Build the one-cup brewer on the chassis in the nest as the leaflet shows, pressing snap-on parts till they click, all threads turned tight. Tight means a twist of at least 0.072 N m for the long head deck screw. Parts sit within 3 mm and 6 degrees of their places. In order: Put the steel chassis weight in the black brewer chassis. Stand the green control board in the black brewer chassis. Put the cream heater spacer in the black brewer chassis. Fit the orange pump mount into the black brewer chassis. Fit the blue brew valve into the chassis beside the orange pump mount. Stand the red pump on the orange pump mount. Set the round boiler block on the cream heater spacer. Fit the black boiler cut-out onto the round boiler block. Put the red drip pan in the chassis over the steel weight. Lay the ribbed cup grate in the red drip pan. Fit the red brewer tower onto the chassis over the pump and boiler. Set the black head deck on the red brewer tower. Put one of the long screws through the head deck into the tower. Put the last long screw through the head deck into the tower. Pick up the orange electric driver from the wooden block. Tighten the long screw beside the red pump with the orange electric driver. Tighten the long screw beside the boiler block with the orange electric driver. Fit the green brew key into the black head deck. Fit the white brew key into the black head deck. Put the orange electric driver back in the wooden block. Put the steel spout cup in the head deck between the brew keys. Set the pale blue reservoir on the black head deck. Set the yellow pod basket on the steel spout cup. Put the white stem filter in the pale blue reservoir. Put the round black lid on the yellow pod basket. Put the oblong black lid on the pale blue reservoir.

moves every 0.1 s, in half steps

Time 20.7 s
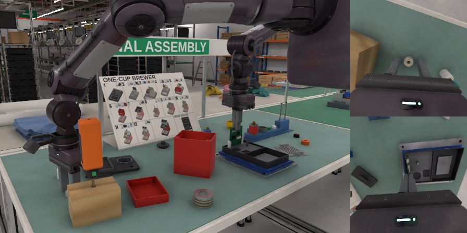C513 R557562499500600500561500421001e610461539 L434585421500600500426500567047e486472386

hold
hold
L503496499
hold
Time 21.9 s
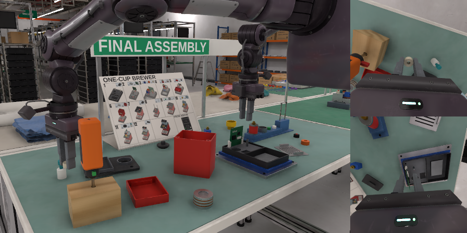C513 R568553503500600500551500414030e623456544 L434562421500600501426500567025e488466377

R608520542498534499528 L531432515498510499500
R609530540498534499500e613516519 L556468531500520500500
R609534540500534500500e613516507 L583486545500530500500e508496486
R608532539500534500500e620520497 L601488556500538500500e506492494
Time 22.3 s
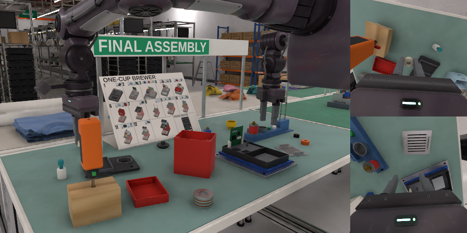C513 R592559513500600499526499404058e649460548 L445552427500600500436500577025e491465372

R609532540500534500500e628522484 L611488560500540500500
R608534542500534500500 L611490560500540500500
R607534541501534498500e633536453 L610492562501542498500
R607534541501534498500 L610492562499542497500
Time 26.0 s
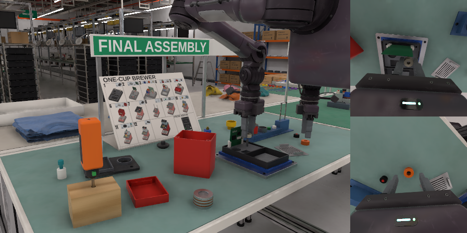C513 R634576529500600499479499402058e698470528 L566567497500600500579500561025e510464462

R502524497502500501500 L502504501494500510500
R504540498e490514505 L501510503490500512500
R503532499 L502512501493500507500
R499516497 L499510497498500503500
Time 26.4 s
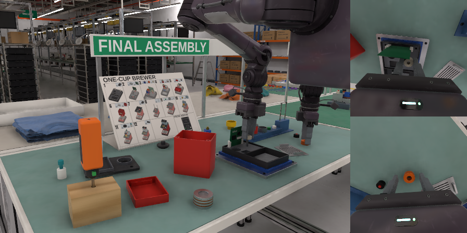C513 R634583529500600500479500402058e697472530 L567570498493600494579509561025e516465467

L494504491
R499500494 L490502489504500498500
L491504492508500491500
L496504495510500488500
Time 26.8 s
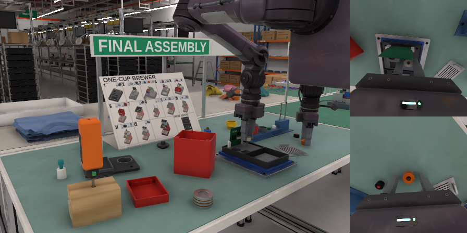C513 R634583529500600500479500402058e696472530 L566570497498600498579502561025e513466464

hold
L496502495501500498500
hold
hold
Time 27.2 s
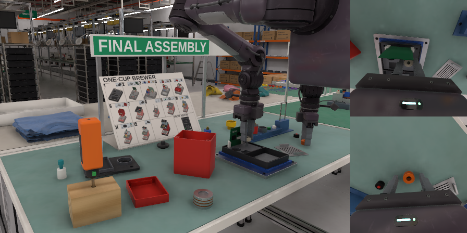C513 R634583529500600500479500402058e696472530 L566571497501600500579499561025e510466462

L498514496
L499528497
L500526500
L500518500
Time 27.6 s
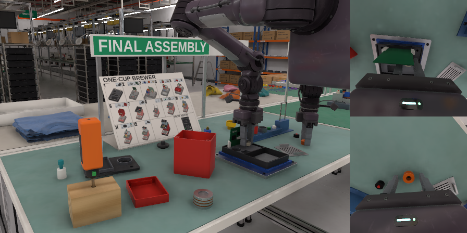C513 R634583529500600500479500402058e696472530 L566575497500600500579500561025e511469463

hold
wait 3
R499498497500500500464 L499500497500500500510
hold
hold
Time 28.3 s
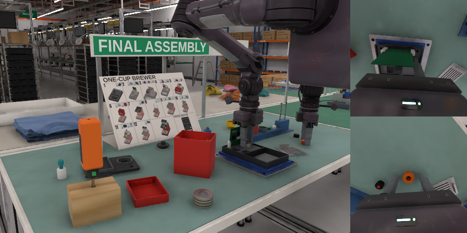C513 R634583529500600500479500402058e696472530 L566576497500600500579500561025e512470463

hold
L501498498
hold
R499494497 L499494497
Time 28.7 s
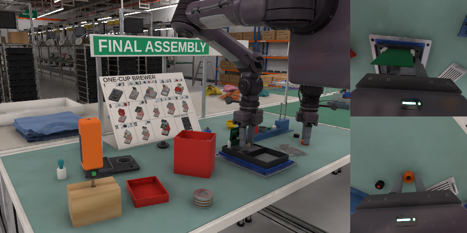C513 R634583529500600500479500402031e696472530 L566576497500600500579500561035e512470463

R494478494500496500500 L499472497
R481460488500488500500 L499444497
R449454473501470498500 L500418496
R417454455501452498500 L494408494500496500538e488442485
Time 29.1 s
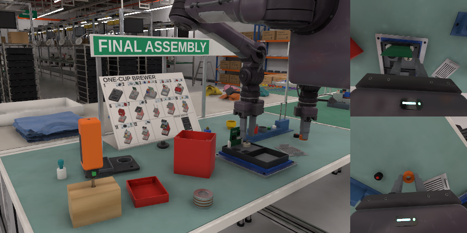C513 R629576526500600500490500400031e694471532 L566565497500600500579500561035e510464462

R403454448500444500500 L472426485500484500500
R398456448500442500500 L447454472500470500500
R399458446500440500500 L423468454500454500500e447462434
R400458445500442500500e361482541 L407472437500440500500e439462412
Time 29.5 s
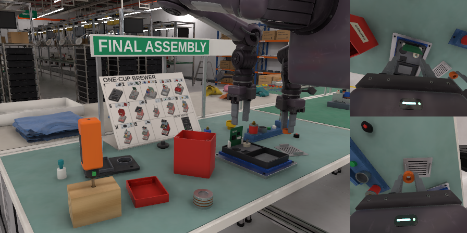C513 R607567515500600500534500406031e667471546 L555553491500600500563500577069e501454451

R402458446500442500500e356460523 L404476423500434500500e433484392
R402458446500442500500e358452508 L407482416498430499500e439502382
R401460447500442500500e365444489 L415490409500430500500e448506373
R403462448500442500500e376450476 L422496402500428500500e462512365
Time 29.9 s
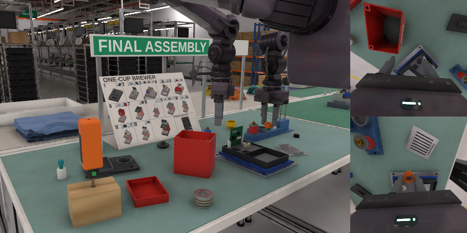C513 R585558504500600500572500430031e636461548 L535549474500600500516499599073e487452424

R401464447499440502500e388466468 L431498395499428502500
R402472446499440502500e390458453 L441500390497428501500
R403488448499440502500e394462443 L449500385500428500500
R409502453500444500500 L461506386500432500500
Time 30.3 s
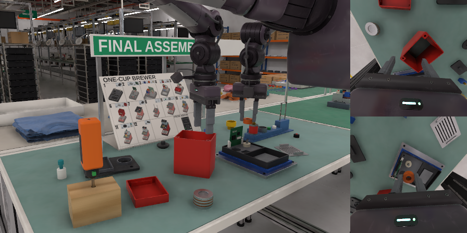C513 R562552492501600500595499470031e611452538 L521549449500600501461500592073e485458389

R445512470501468503500 L474538401499444502500
R485516490501490503500 L486572420497456501500
R504512505 L494592437497464501500
L496596450499472502500
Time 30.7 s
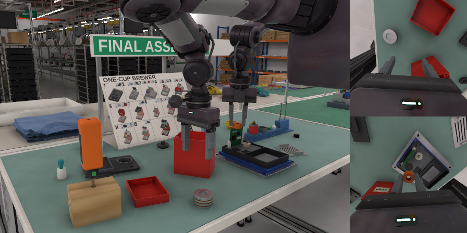C513 R555555488500600500599500485031e604453533 L517563431501600500430500572073e493468366

L497570467499484502500
L500536486
L501512498
hold
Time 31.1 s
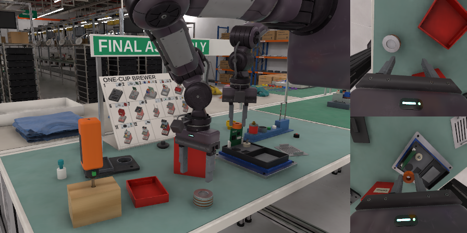C513 R555555488500600500599500484031e603453533 L516574426500600500425500566073e495470365

hold
hold
hold
L504498500
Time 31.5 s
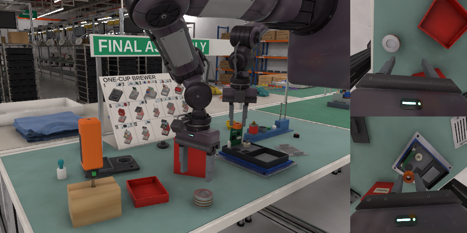C513 R555555489500600500599500484031e603453534 L516573427500600500425500566073e495470365

R506500501 L506498501
L505498503
hold
hold
